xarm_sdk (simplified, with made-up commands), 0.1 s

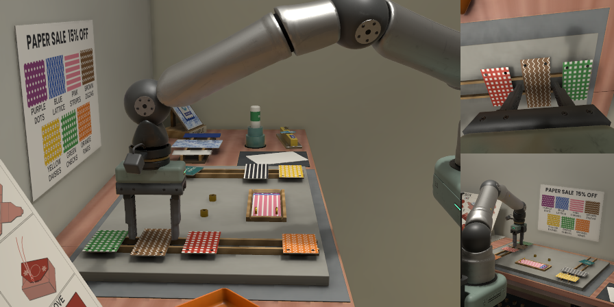R 684 221 51, 0 0 -100, 100 0 0, 63. Base. Camera 490 1142 422, 6 -97 -24, -100 -6 -1
arm.set_servo_cartesian([683.6, 220.6, 50.8, 179.9, -0.1, 89.8])
arm.set_gripper_position(483)
base.move(0.0, 0.0, 0.0)

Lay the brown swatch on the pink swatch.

arm.set_servo_cartesian([684.2, 219.4, 43.6, 179.9, -0.1, 89.7])
base.move(0.0, -0.2, 0.0)
